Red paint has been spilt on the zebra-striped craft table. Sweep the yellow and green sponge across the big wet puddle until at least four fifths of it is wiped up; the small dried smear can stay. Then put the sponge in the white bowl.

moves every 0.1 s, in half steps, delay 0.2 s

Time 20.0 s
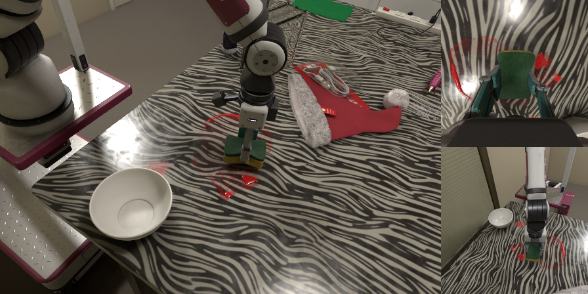C550 R523629361500600500485500401048e458509366

R489502600
R489516594
R490528578
R493534556502500500500
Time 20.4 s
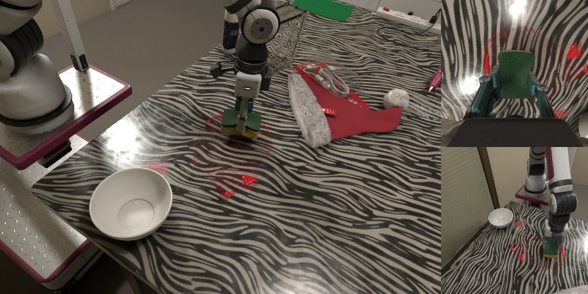C550 R521628382500600499485499401048e456506376

R494530534
R497522518
R496508500
R495504486
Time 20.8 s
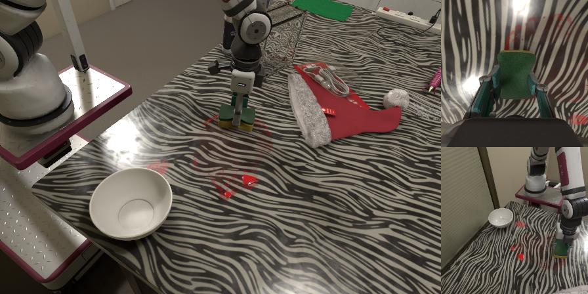C550 R520635392500600500485500401048e460509382

R495502478
R495500474
R496500472
R495500474
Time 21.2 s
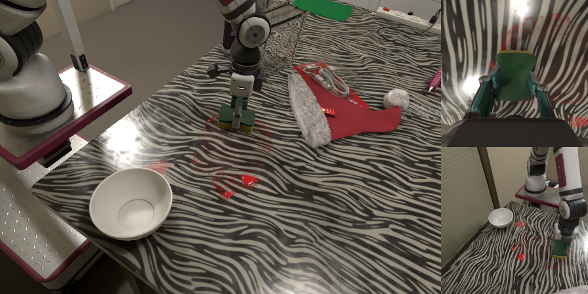C550 R520635390500600500485500401048e461509381

R495500482
hold
hold
hold
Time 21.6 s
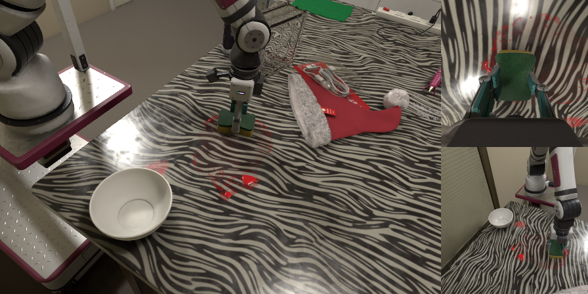C550 R520635386500600500485500401048e460509379

hold
hold
hold
hold
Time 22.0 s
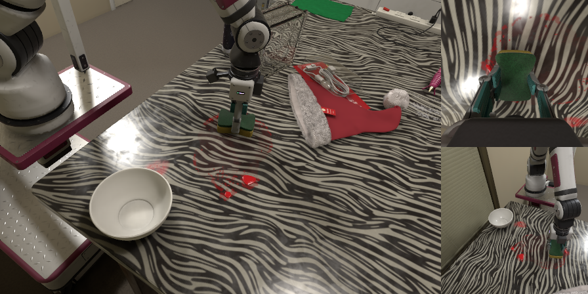C550 R520635386500600500485500401048e460509379

hold
R498500496
R498498494
R497486486
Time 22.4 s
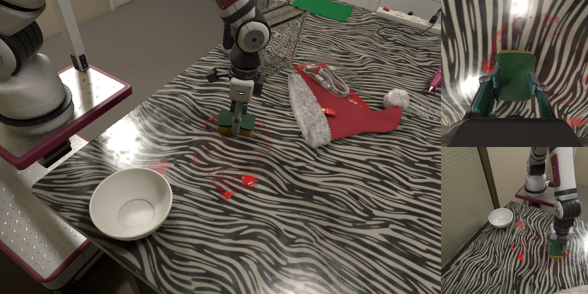C550 R520635386500600500485500401048e460509379

R498470472
R501458452
R504454432
R505464412
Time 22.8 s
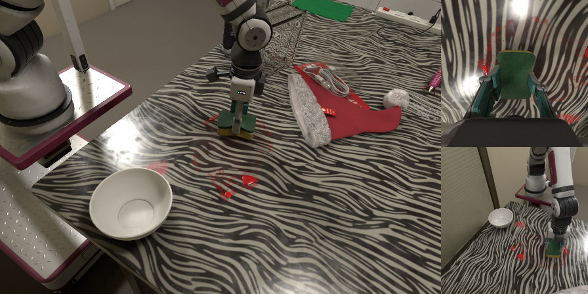C550 R520632382500600500485500401048e459508377

R503480400
R503500398
R503514400
R504526420
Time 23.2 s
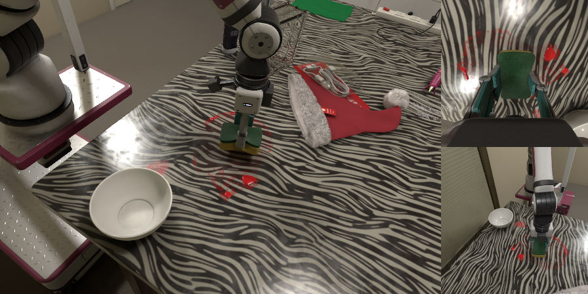C550 R521626365500600500485500401048e455506369

R503534442
R502530462
R499522478
R496510500
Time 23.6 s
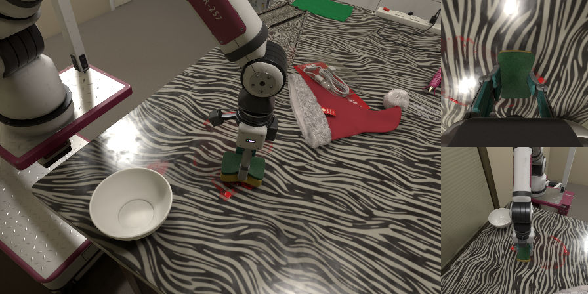C550 R522633346500600501485501401048e458511360

R495502514
R495500522
R493500526
R493500526
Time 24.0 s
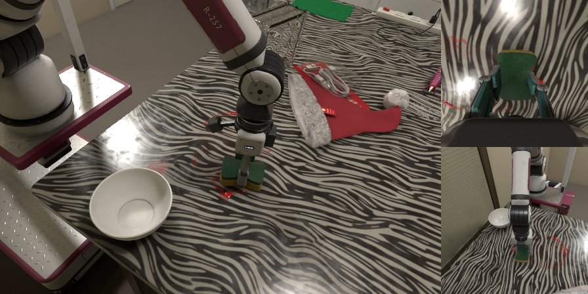C550 R521635346500600500485500401048e459512358

R493500526
R495500518
R495500510500500500500
hold
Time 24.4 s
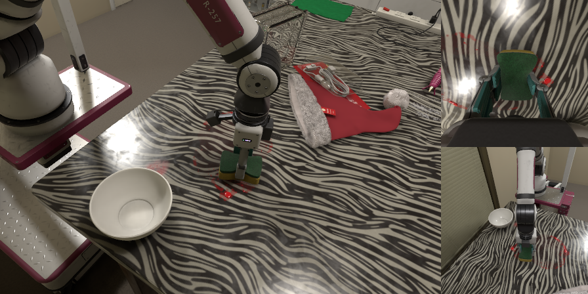C550 R521635350500600500485500401048e459511361

hold
R498500504
hold
hold
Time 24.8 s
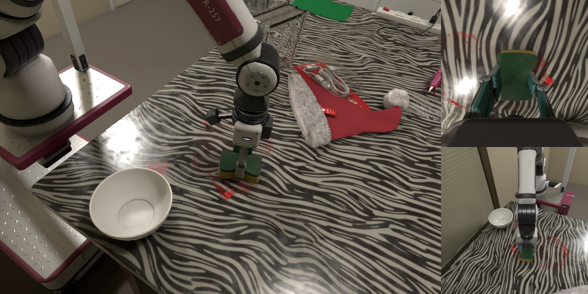C550 R520635351500600500485500401048e459511362

hold
hold
hold
R496496504
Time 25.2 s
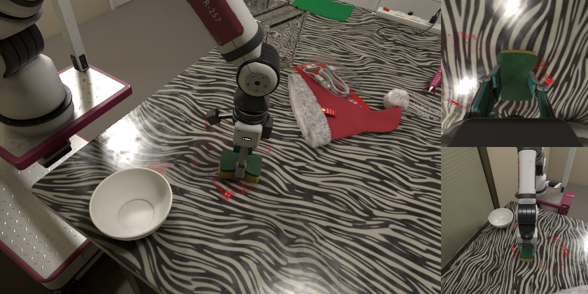C550 R520635351500600500485500401048e459511362

R490480499
R484458495
R475434487
R463418480
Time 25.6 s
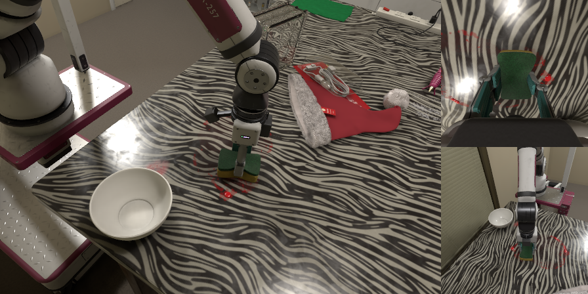C550 R519633351500600500485500401048e458510362

R449422471
R440432463
R428448454
R420464452
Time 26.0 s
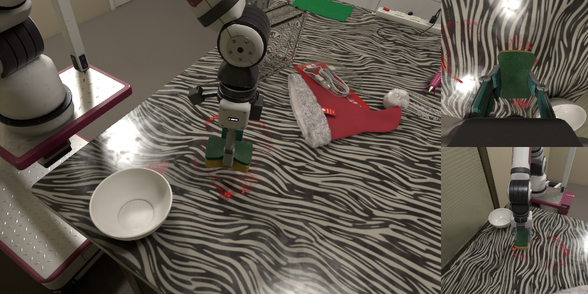C550 R510617346500600500485500401048e446501363

R413480445
R407490441
R407498443
R409500443
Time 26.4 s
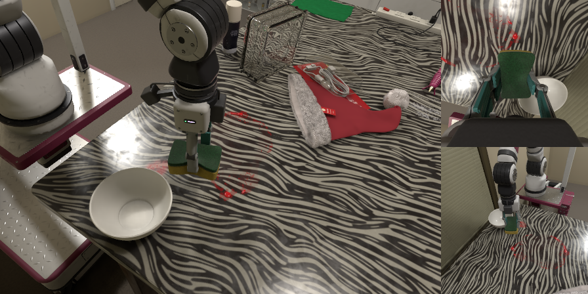C550 R492611335501600500484500401048e431494362

R413504445
R422508452
R440508463
R461506476
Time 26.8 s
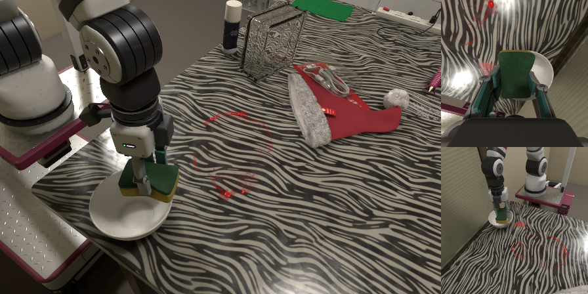C550 R473612323501600501485501401048e421491362

R481502489
hold
R498496500498500502500
hold
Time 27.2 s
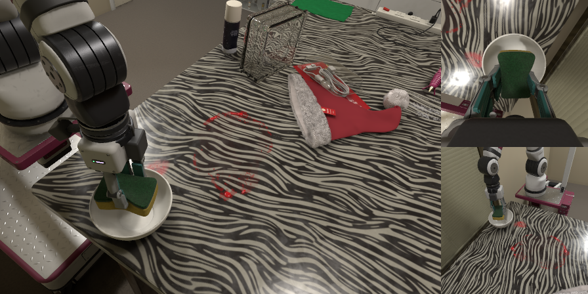C550 R466614318501600501484501401048e419491360

hold
R500516502
R500536502
R498550500
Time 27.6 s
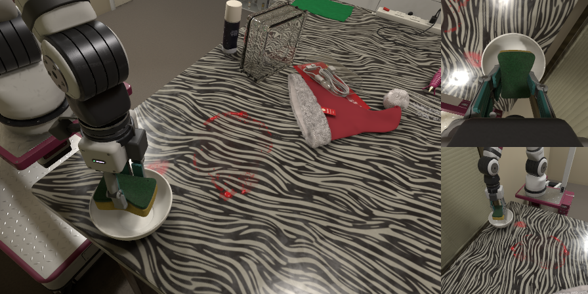C550 R466614318500600500485500401048e419491360

R498552500
R500546500
R500534500
R498518502
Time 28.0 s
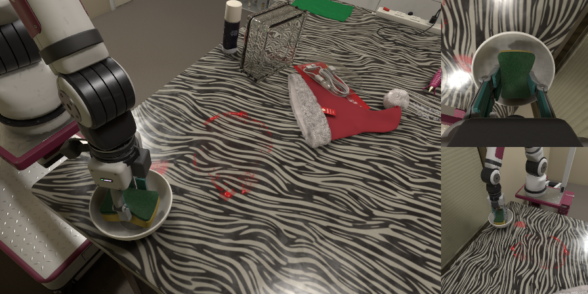C550 R466626318500600500485500401048e425494354

hold
hold
hold
R498498500500500498525
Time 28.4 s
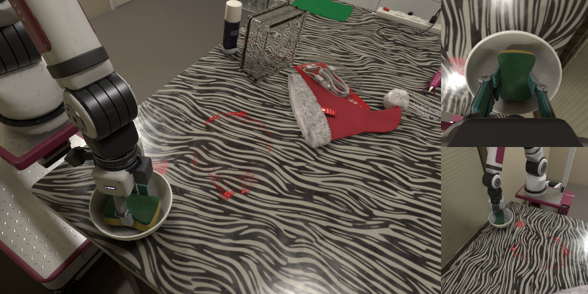C550 R466629318500600500485500401048e428496352

hold
R498498502500500500500
hold
hold
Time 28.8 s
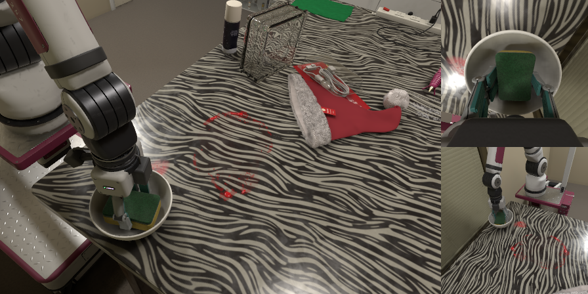C550 R466630318500600500485500401072e427496352

hold
R500488500
R500472500
R498452500
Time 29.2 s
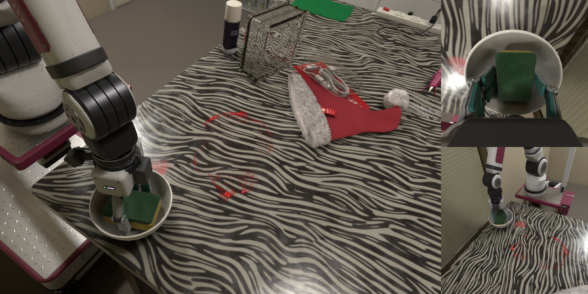C550 R466630318500600500485500401073e428496352

R498436500
R498424502500500500540
R498412502500500500540
R498414502500500500540
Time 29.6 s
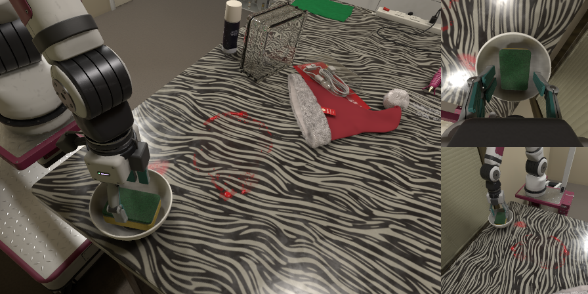C550 R466619318500600500485500401073e422493357

R498424500500500500533
R498438500
R498454500
R500472502
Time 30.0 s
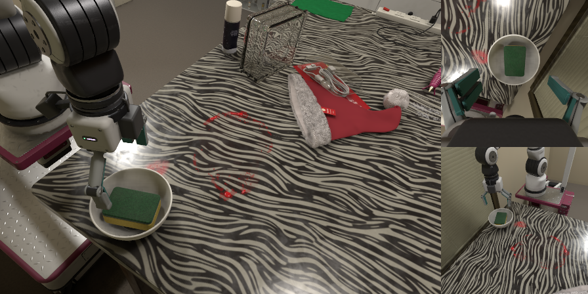C550 R466601318501600499485499401120e413488366

hold
hold
hold
hold
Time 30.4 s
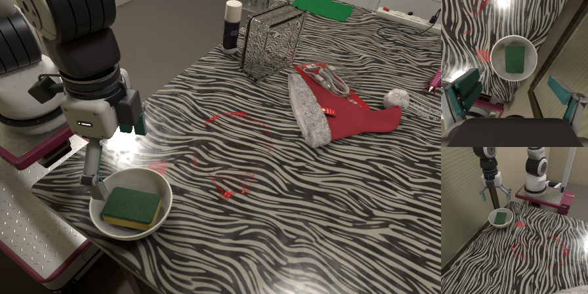C550 R466597318501600499485500401120e411488369

hold
hold
hold
hold
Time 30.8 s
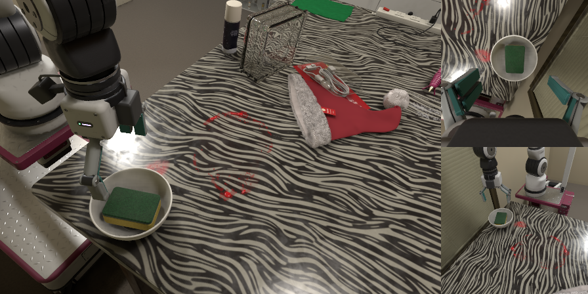C550 R466597318500600500485500401120e411488368

hold
hold
hold
hold
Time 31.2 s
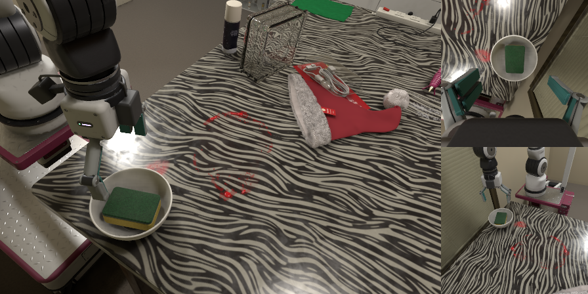C550 R466597318500600500485500401120e411488368

hold
hold
hold
hold
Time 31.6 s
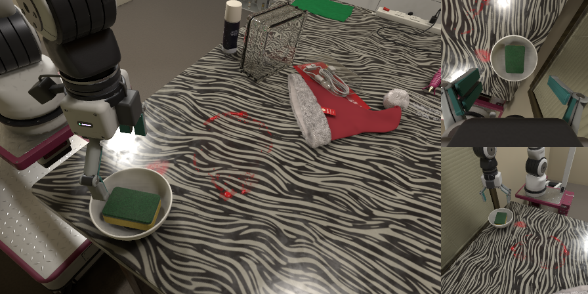C550 R466597318500600500485500401120e411488368

hold
hold
hold
hold
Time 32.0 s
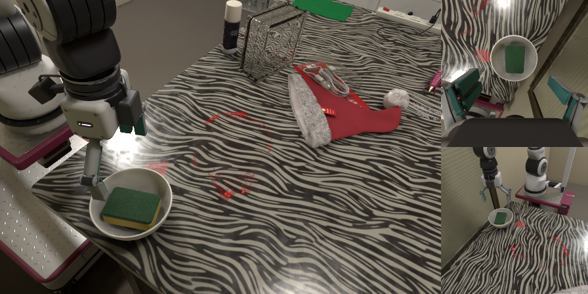C550 R466597318500600500485500401120e411488368

done
